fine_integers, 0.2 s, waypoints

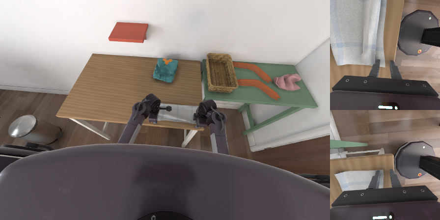R 410 -174 18, -4 0 -100, -100 -1 4, 28. L 412 101 18, -5 0 -100, -100 0 5, 28. Base. Camera 118 6 728, 46 5 -88, 10 -99 0
41047,-17396,1768,22081,-21965,-457,2792,41156,10065,1845,21938,-21989,-507,2806,0,0,0

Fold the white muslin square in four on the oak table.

38986,-17375,2119,22124,-22042,-314,2792,39051,10066,2191,22057,-22082,-352,2806,81,-1,0
